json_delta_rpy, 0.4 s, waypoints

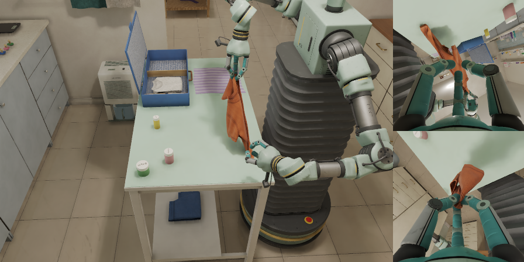R 411 110 1185, 10 18 -98, -90 -41 -17, 0, tips 0 -4 147, 2 9 146, -11 2 149. L 362 350 994, 38 -83 -42, 88 46 -11, 15, tips 0 16 147, 14 -8 147, -13 -8 146. Base. Camera 616 1196 1855, -4 -75 -66, -100 5 -1

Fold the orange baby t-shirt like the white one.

{"right": {"position": {"x": -20.3, "y": 28.8, "z": 19.6}, "rotation": {"roll": 2.0, "pitch": -1.5, "yaw": 0.2}, "grip": 0.35, "thumb": {"thumb_x": 0.0, "thumb_y": 31.0, "thumb_z": -23.8}, "index": {"index_x": -30.5, "index_y": -26.1, "index_z": -34.8}, "middle": {"middle_x": 42.0, "middle_y": -19.9, "middle_z": -40.1}}, "left": {"position": {"x": 11.8, "y": -1.7, "z": -8.9}, "rotation": {"roll": 3.9, "pitch": -17.3, "yaw": -9.2}, "thumb": {"thumb_x": 0.0, "thumb_y": 0.1, "thumb_z": 0.0}, "index": {"index_x": 0.3, "index_y": -0.3, "index_z": 0.1}, "middle": {"middle_x": -0.3, "middle_y": -0.3, "middle_z": 0.1}}, "base": {"forward": -0.2, "left": -0.2, "turn_left": 0.0}}
